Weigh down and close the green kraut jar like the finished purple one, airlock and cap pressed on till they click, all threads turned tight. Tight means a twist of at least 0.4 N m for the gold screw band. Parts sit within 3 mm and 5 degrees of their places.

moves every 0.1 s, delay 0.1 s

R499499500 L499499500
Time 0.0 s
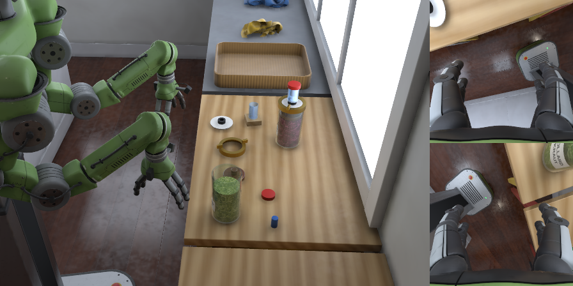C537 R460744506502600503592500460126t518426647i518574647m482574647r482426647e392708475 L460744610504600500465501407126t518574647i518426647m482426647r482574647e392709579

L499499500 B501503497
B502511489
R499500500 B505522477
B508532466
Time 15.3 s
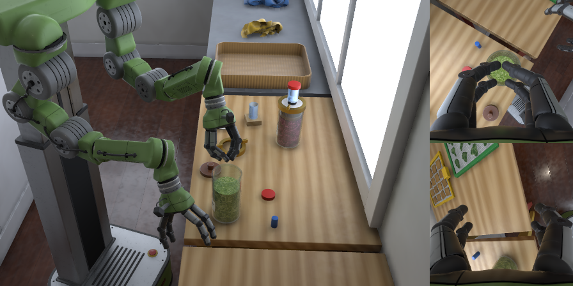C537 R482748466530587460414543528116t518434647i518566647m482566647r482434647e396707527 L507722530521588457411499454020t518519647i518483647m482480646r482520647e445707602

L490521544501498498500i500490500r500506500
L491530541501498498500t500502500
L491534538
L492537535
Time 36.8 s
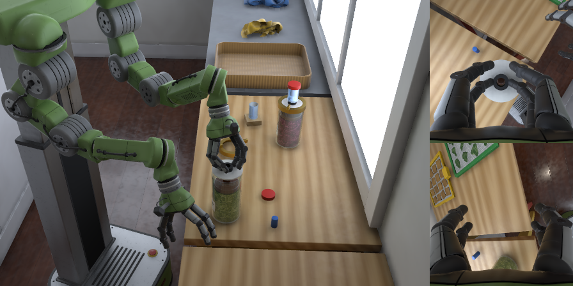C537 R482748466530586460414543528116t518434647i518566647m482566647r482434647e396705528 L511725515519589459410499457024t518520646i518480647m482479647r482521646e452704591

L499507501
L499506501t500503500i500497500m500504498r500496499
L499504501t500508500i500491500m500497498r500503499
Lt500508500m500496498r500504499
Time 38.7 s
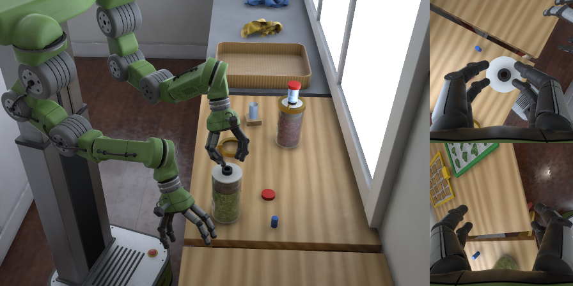C537 R482748466530586460414543528116t518434647i518566647m482566647r482434647e396705528 L511718524518591462405505469048t518532647i518468647m482468646r482532646e453701594

L503501538508517496500t500516500i500483500m500483500r500517500
L502506538509517496500t500518500i500482500m500482500r500518500
L502510537509517497500t500518500i500482500m500482500r500518500
Re500500500 L503513536508517497500t500516500i500483500m500483500r500517500e499508513
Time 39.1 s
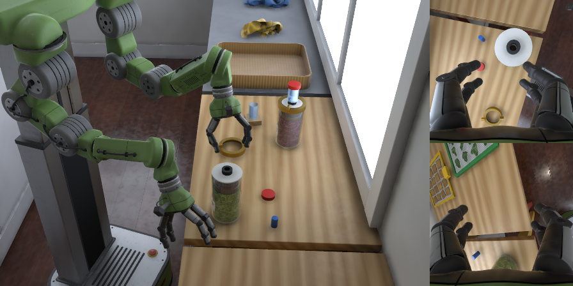C537 R482748466530586460414543528116t518434647i518566647m482566647r482434647e396705528 L512719538515593468401513491085t518551647i518450647m482450647r482550647e452702600

L502515535507517497500
L502517535508517497500t500505500
Re501501500 L502518536508518498500e494501515
L502519536507518498500
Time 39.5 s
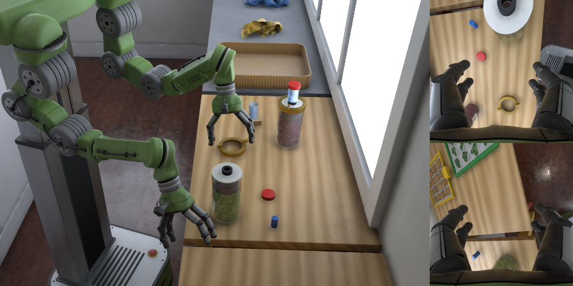C537 R482748466530587460414543528116t518434647i518566647m482566647r482434647e396705528 L514727553512596475403517518111t518564647i518436647m482436647r482563647e450705606

L502519535507518498500
L502520535507518499500
L502520534507518499500
L502521534507517499500
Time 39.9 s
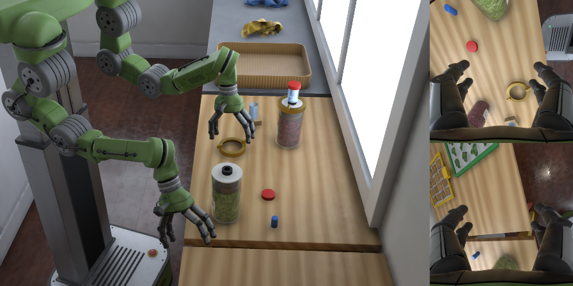C537 R482748466530586460414543528116t518434647i518566647m482566647r482434647e396705528 L515736570508598482414516549112t518564647i518436647m482436647r482564647e448709612

L502521534507518499500
L502521534506518500500
L502521534506518500500
L502522533506518500500
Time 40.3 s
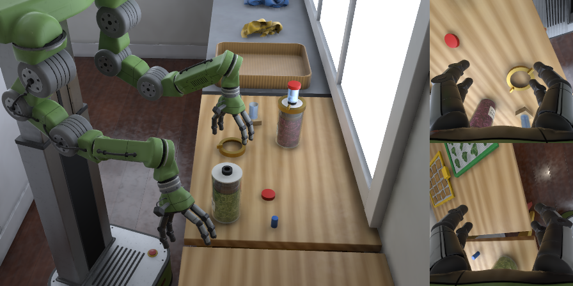C537 R482748466530586460414543528116t518434647i518566647m482566647r482434647e396705528 L516745583505599488428512568112t518564647i518436647m482436647r482564647e446714616

L502523533506518501500
L502523532506518501500
L501523530506518501500
L501524527505516501500
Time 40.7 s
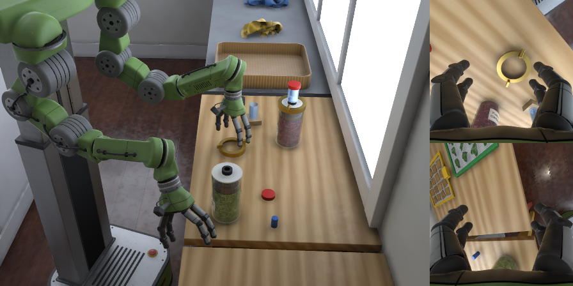C537 R482748466530586460414543528116t518434647i518566647m482566647r482434647e396705528 L517755597501600496449505586112t518564647i518436647m482436647r482564647e446720619

L501522519503511501500
L500518510502505500500
L499510504
L499503501
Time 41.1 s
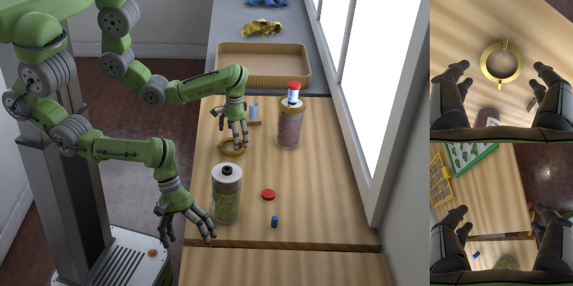C537 R482748466530586460414543528116t518434647i518566647m482566647r482434647e396705528 L517764604500600499461500592112t518564647i518436647m482436647r482564647e445725620

hold
hold
L499506500
L499513500
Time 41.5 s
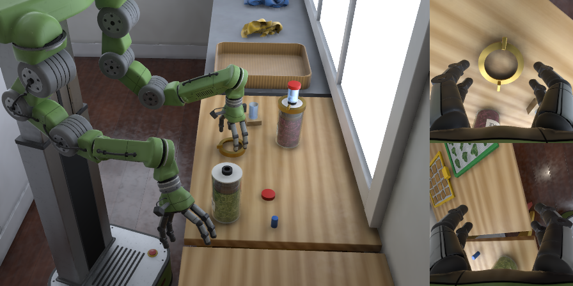C537 R482748466530586460414543528116t518434647i518566647m482566647r482434647e396705528 L517765604500600500461500592112t518564647i518436647m482436647r482564647e445725620

L499516500
L499517500501501500500t500496500i500501500m500502500r500497500
L499516500t500490500i500507500m500508500r500492500
L499513500t500488500i500510500m500511500r500488500
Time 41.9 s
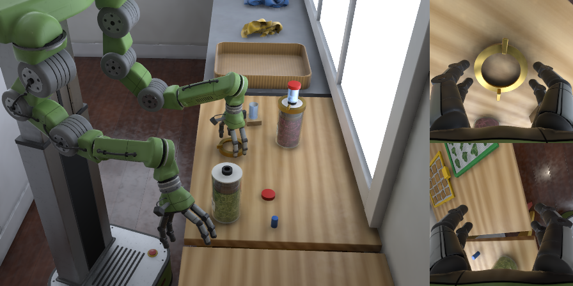C537 R482748466530586460414543528116t518434647i518566647m482566647r482434647e396705528 L517773604500600501462499592106t518560647i518438647m482439647r482561647e444728620

L498508500t500491500i500510500m500511500r500490500
L499502500i500503500m500504500r500495500
Lt500508500i500504500m500499500r500501500
Lt500500501i500510501m500511501r500489501
Lt500483500i500531498m500532498r500468497
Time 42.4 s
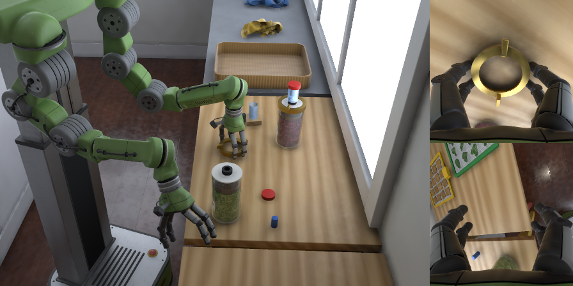C537 R482748466530586460414543528116t518434647i518566647m482566647r482434647e396705528 L517774603500600500462500592096t518557647i518444647m482445647r482554647e444729620

Lt500466497i500550491m500551490r500449489
Lt500465496i500554488m500554487r500444486
Lt500467496i500552488m500553487r500446486
Lt499470497i500549491m500549490r500450489
Lt499474498i500543493m500544492r500454491
Lt499479499i500537496m500538495r500460494
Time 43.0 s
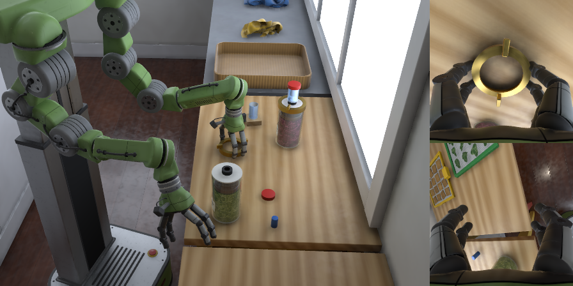C537 R482748466530586460414543528116t518434647i518566647m482566647r482434647e396705528 L517774603500600500462500592089t519552647i518448647m482448647r482552647e444729620

L498499501t500483500i500531498m500532497r500466497
L498491501t500486500i500527499m500528498r500470498
L499481500t500488500i500524499m500525498r500473498
L500477500t499489501i500523500m500524499r500474499
L500480500
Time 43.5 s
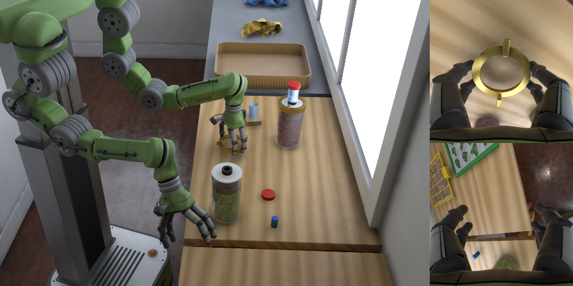C537 R482748466530586460414543528116t518434647i518566647m482566647r482434647e396705528 L517768604500600500462500593090t519553647i518447647m482448647r482553647e444727620

L499488500t499488500r500473498
L499495500t500484500i500528498m500529498r500467497
Lt500481499i500532497m500533496r500463495
Lt500480499i500534497m500535496r500462495
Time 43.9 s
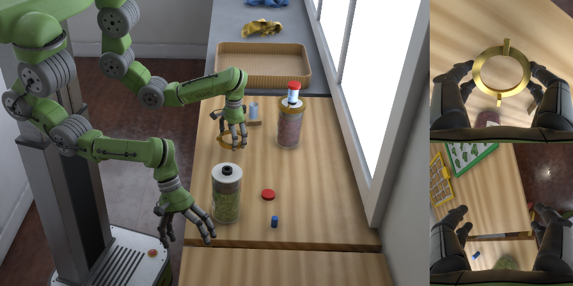C537 R482748466530586460414543528116t518434647i518566647m482566647r482434647e396705528 L517765604500600501462499593089t519553648i518448647m482449647r482553647e445725620

R498500502 L499498499500499500500i500533497m500534496
R495502511496496500500 L499492493499496501500t499482499m500533496r500464496
R492504523492491501500e478513513 L499484485499491501500t499483500i500531498m500532497r500466497
R488507535488486501500e468521516 L499476476499486502500
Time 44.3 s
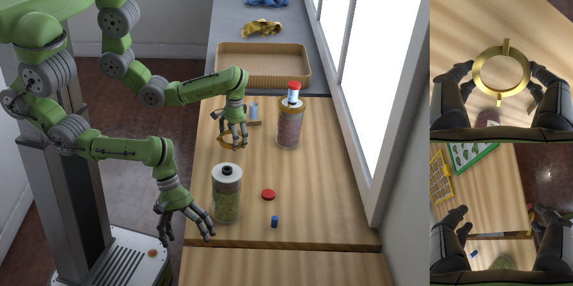C537 R480749471532584457412544520116t518434647i518566647m482566647r482434647e391707530 L517762600499600500456500590089t519553647i518448647m482449647r482552647e446723619

R486509541484484501500 L498470469498483503500t499484500i500529498m500530497r500467497
R487509543483484501500e458522509 L499466464498481504500
R489510543483484501500e462526501 L498466463498479504500r501468497
R491509541483484500500e465520493 L498466462499478504500
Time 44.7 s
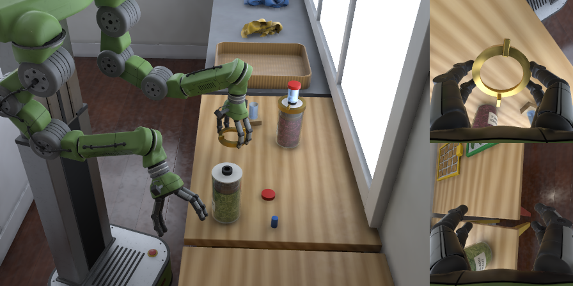C537 R475752489543573446411543488116t518434647i518566647m482566647r482434647e373717534 L516748585494600497432499573089t519553647i518448647m482448647r482552647e451709613

R494508539483484499500e470514487 L498468463499477503500t500485500i501528498m501529498r501469497
R496508538482485498500e478513481 L497472464500477503500
R497507537482486498500e486513478 L496474465500477502500e505461487
R499507536482487498500 L496475465501477502500
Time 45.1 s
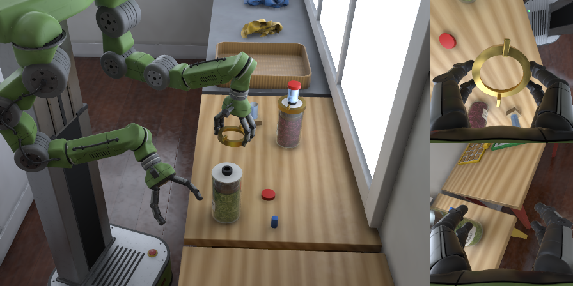C537 R473755505557556440418537457116t518434647i518566647m482566647r482434647e362723527 L515736569491599494411495546089t519553647i518448647m482448647r482553647e455693607

R502507536481488498500 L496477467501477501500e508477484
R507508536480489499500 L496480468501478501500t499485500i501527498m501528498e508488483
R513507535480490499500 L496480468501478501500i501527498m501528498e508487483
R523506534479491499500 L496481468502477501500i501527498m501528498e506486482
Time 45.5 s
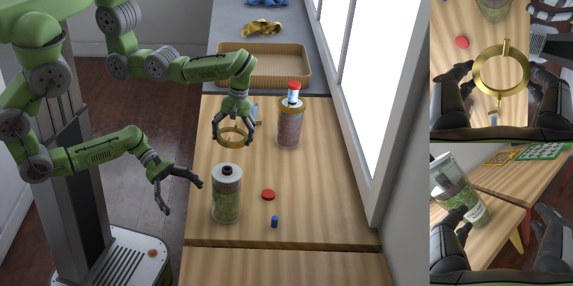C537 R477758521568536436428523435116t518434647i518566647m482566647r482434647e369726521 L514726554491599494401492513089t519553647i518448647m482448647r482553647e458685600

R530507532479492500500 L495482468502477500500i501527498m501528498r501469497e504484481
R535507523482494501500 L495484469502477500500e503485481
R535506512486496500500e530506522 L495484469502477500500e505489481
R532505497492498500500 L494487469502477500500
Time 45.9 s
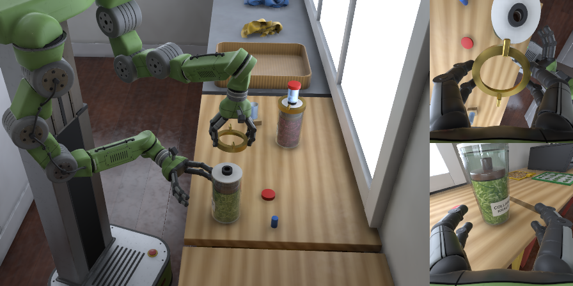C537 R494760530574516435434502425116t518434647i518566647m482566647r482434647e383731530 L512719538492600495404491473089t519553647i518448647m482448647r482553647e461678591

R527505485497499500500 L494489469502477499500
R524506480e505500503 L494496469502478498500e502497480
R522505479e511501505 L494502469502478497500e502505479
R519504481 L494512472502479497500
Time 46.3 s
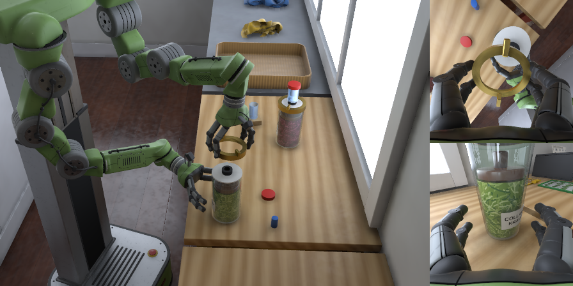C537 R505763522574515435434500425116t518434647i518566647m482566647r482434647e390732533 L510718524496600498419495442089t519553647i518448647m482448647r482553647e462675581

R515503485 L495519477502481496500
R508501491 L497521486502488497500
Rt500504500i500498500m500498500r500502500 L498518495500494498500
Rt500510500i500492500m500492500r500508500 L498510500
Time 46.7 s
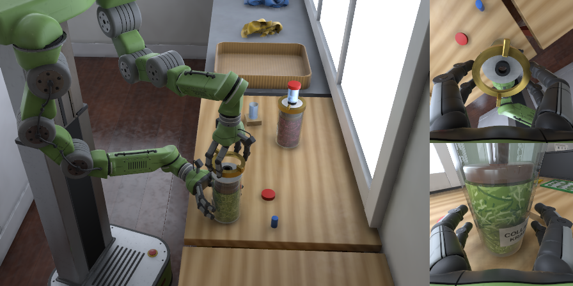C537 R508764519574516435434501425115t518435647i518566647m482566647r482434647e392732534 L510726518499600500429499430089t519553647i518448647m482448647r482553647e461679577

R499499501t500512500i500488500m500488500r500512500
Rt500509500i500489500m500489500r500511500 L499499501
Rt500505500i500490500m500490500r500510500
Rt500504500i500495500m500495500r500505500
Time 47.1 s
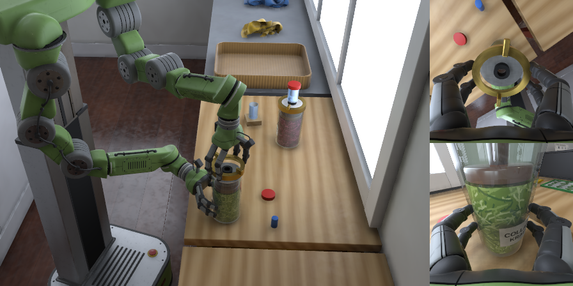C537 R508763519574516435434501425089t518447647i518552647m482552647r482448647e392732534 L509727518500600499429499430089t519553647i518448647m482448647r482553647e461680577

Rt500496500i500499500m500499500r500501500
Rt500507502i500481500m500480500r500520500
Rt500522500i500461494m500460494r500540494
Rt500535496i500447486m500446486r500555486
Rm500448486
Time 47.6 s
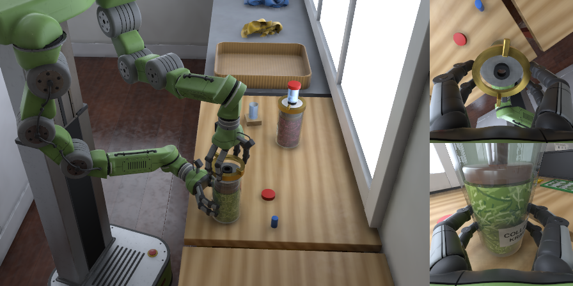C537 R508764519575516435434501425084t518448648i518548647m482549647r482449647e392732534 L509727518500600499429499430089t519553647i518448647m482448647r482553647e461680577

Rt500531496i500452488m500452488r500551488
Rt500526498i500457491m500457491r500546491
Rt500521499i500464494m500463494r500539494
Rt500516500i500470496m500469496r500533496
Rt500513500i500474497m500473497r500529497
Rt500511500i500477498m500476498r500526498
Rt500511500i500479498m500478498r500525498
Rt500510501i500480499m500479499r500524499 L499499502
hold
Rt500511500i500479498m500478498r500526498
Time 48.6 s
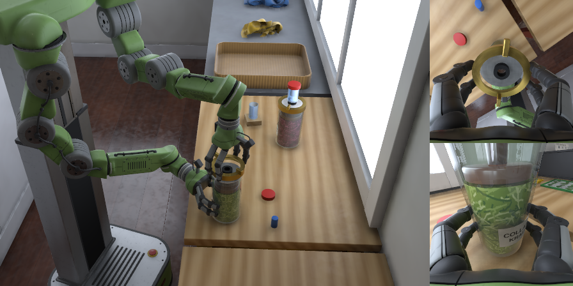C537 R508764519575516435434501425085t518447648i518548647m482549647r482449647e392732534 L509727518500600499429499430089t519553647i518448647m482448647r482553647e461680577

Rt500514500i500474498m500474498r500530498
Rt500516500i500471497m500470497r500533497
Rm500470496 L500500502
L499501502
L499503502
Rm500471497 L499507501
L499510501
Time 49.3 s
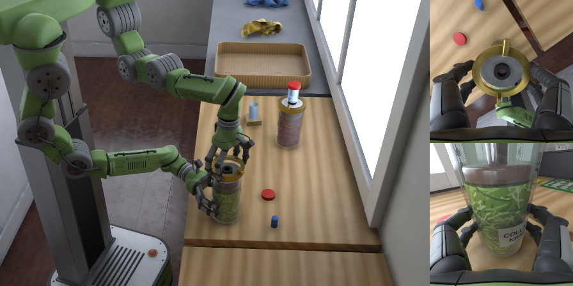C537 R508764519575516435434501425085t518447648i518548647m482549647r482449647e392732534 L509728519500600499429499430089t519553647i518448647m482448647r482553647e461681577

Re502499501 L499510501e501510499
L499508501500505500500
Rt500515500i500473497m500472497r500532497 L499504502500514500500
L499502502500526500500i501526498m501528498r501469497
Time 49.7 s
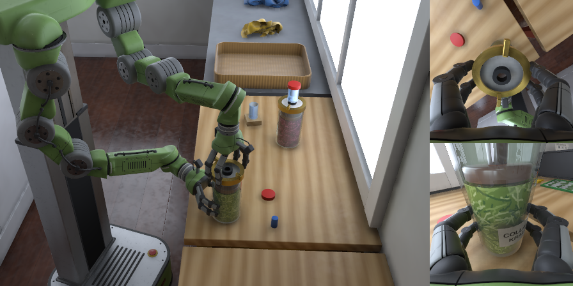C537 R508764519574516435434501425085t518447648i518548647m482549647r482449647e392732534 L509732519500600499425499434089t519553647i518448647m482448647r482553647e461684577

L500502501500537500500i501526498m501528498r501469497
L500502501500543501500i501526499m501528498r501470498
L500502501500546501500
Rm500473497r500530497 L500502501500548500500t499486500i501526499m501527498r501470498
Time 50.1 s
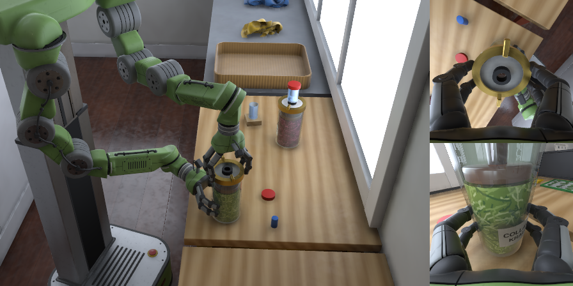C537 R508764519574516435434501425085t518447648i518548647m482549647r482449647e392732534 L509732519499600500401499484089t519553647i518448647m482448647r482553647e461686576

L499502501500548500500
L499502501500547501500
L500502501500547501500
L499502501500548501500
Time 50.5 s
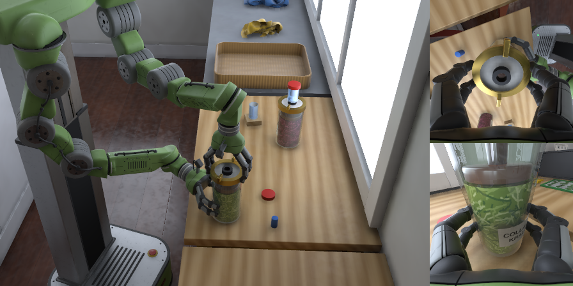C537 R508764519574516435434501425085t518447648i518548647m482549647r482448647e392732534 L509732518499600500415499552090t518553647i518448647m482449647r482553647e462689576

L499502501500548500500i501526498m501527498r501470497
Rt500514500i500474498 L499502501501547500500i501526498m501527498r501470497e501502498
L499502501501547501500i501525499m501527498r501470498
L499502501500548501500i501525499m501526498r501470498e501500498
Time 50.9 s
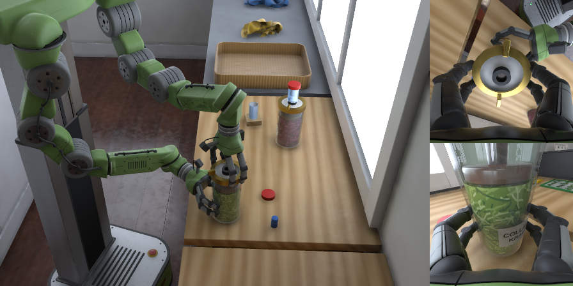C537 R508764519574516435434501425085t518447648i518548647m482549647r482448647e392731534 L509732518500600501478499598090t518554647i518448647m482449647r482553647e462690575

Re499504500 L499502501500547501500i501524499m501526498r501471498e501499500
L499502501501547500500i501524499m501526498r501471498
L499502501501548500500i501524499m501525498r501471498e500501499
L499502501501548500500t499486500i501524499m501525498r501471498
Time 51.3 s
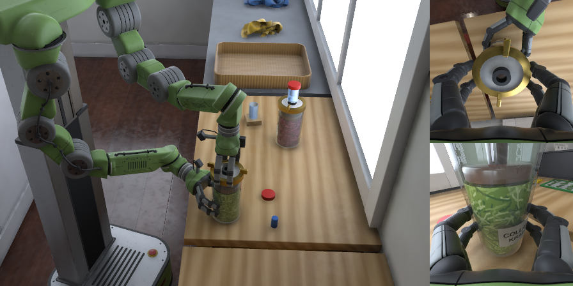C537 R508764519574516435434501425085t518447648i518548647m482549647r482448647e392732534 L509732518500600501539499592090t518554647i518448647m482449647r482553647e462691575

L499502501500547500500i501523499m501525499r501471498e500502499
L499502501500547500500i501523499m501525499r501472498
L499502502501547500500t499487500i501523499m501525499r501472498e501502499
Re499503499 L499502501501547500500i501524499m501525499r501472498
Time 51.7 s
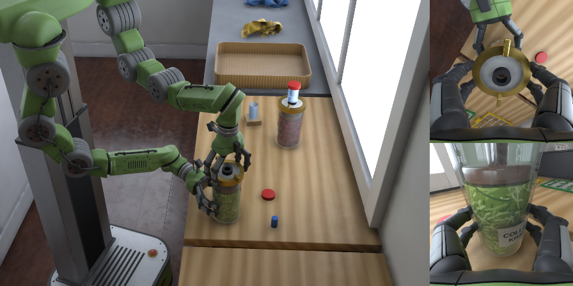C537 R508764519574516435434501425085t518447648i518548647m482549647r482448647e392731534 L509732518501600500590499544090t518553647i518448647m482448647r482553647e462692575

L499502501501548500500t500486500i501524499m501526498r501471498e500502500
Re499503500 L499502502500548500500i501525499m501526499r501470498e499497502
L499503502500547500500i501525499m501527498r501470498
L499502502500546500500i501526499m501527499r501470498e500503500
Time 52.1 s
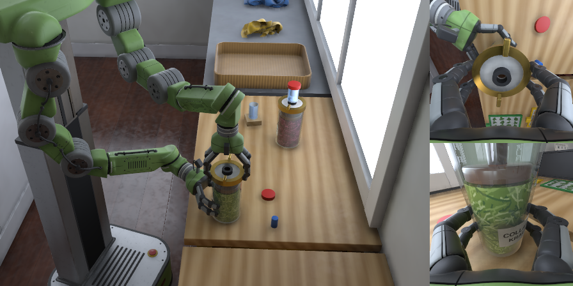C537 R508764519574516435434501425085t518447648i518548647m482549647r482448647e392732534 L509733518501600500596499474090t519553647i518448647m482448647r482553647e461692575

L500502501501544500500i501525499m501527499r501470498
L500502501500537500500i501526499m501527499r501470498e500502499
L499502502500527500500t499486500i501526498m501528498r501469497
L499502502500516500500t499485500i501527498m501529498r501469497
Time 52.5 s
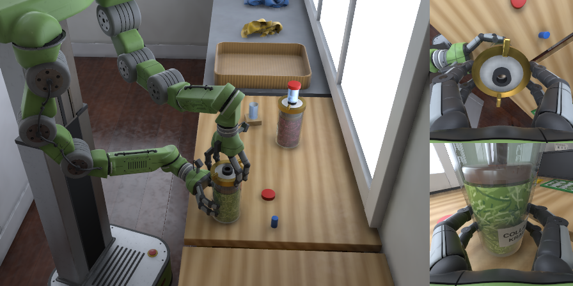C537 R508764519574516435434501425085t518447648i518548647m482549647r482448647e392732534 L509733518501600500562499421090t519553647i518448647m482448647r482553647e461693576

L500502501500507500500i501527498m501529498r501468497
Li501527499m501528498r501469498
Lt499486500i501526499m501528498r501470498
Li501526499m501527498r501471498
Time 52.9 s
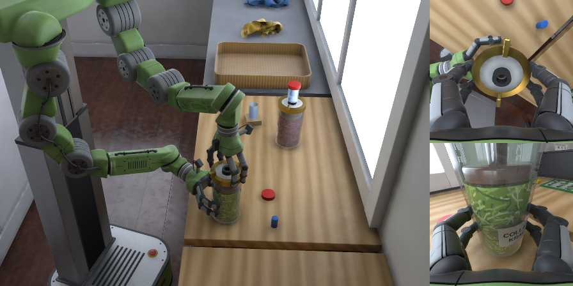C537 R508764519574516435434501425085t518447648i518548647m482549647r482448647e392732534 L509733518501600499557499418091t519553647i518446647m482447647r482553647e462693575

Lt500493500i501513500m501514500r501485500
Lt501500500i500500501m500500501r500500501
Lt500501500i500499500m500499500r500501500
L499502502t500502500i500499500m500499500r500502500
Lt499502500i500499500m500499500r500502500
Lt500503500i500498500m500498500r500502500
Lt500508500i500492500m500492500r500508500
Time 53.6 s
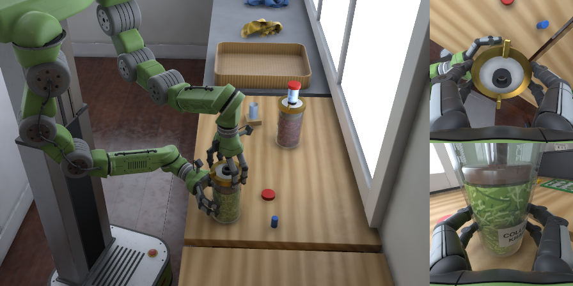C537 R508764519574516435434501425085t518447648i518548647m482549647r482448647e392732534 L509734518501600500557499418097t519557647i518444647m482444647r482556647e461693576

Lm500492500
hold
Lm500497500
hold
hold
